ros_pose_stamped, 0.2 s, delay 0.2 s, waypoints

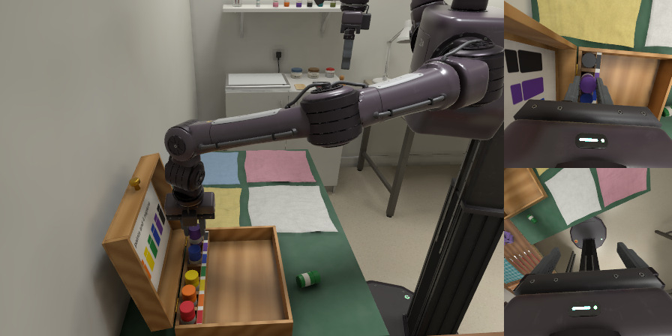R 308 -20 467, 0 0 -100, 0 -100 0, 110. L 622 340 104, 8 -25 -96, -95 -30 0, 29. Base. Camera 312 969 681, 22 -84 -50, -97 -25 1
right_pose: {position: {x: 0.3085, y: -0.0199, z: 0.4671}, orientation: {x: 1.000, y: 0.000, z: -0.001, w: 0.001}}
right_gripper: {position: 0.1100}
left_pose: {position: {x: 0.6223, y: 0.3399, z: 0.1038}, orientation: {x: 0.801, y: -0.584, z: 0.107, w: 0.079}}
left_gripper: {position: 0.0291}
base: {forward: 0.0000, left: 0.0000, turn_left: 0.000}

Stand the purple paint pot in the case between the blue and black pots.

right_pose: {position: {x: 0.3080, y: -0.0194, z: 0.4671}, orientation: {x: 1.000, y: 0.000, z: 0.000, w: 0.000}}
left_pose: {position: {x: 0.6222, y: 0.3406, z: 0.0976}, orientation: {x: 0.801, y: -0.584, z: 0.104, w: 0.077}}
left_gripper: {position: 0.0264}
base: {forward: 0.0000, left: -0.0002, turn_left: 0.000}
